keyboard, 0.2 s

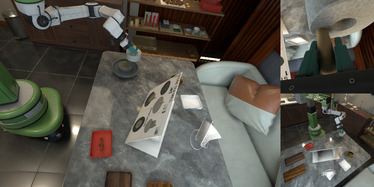R 46 600 852, 73 69 1, 3 -4 100, 28. Base. Camera 805, 10 78 62, 99 -13 0

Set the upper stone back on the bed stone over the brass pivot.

> a28 f2 s17 x28
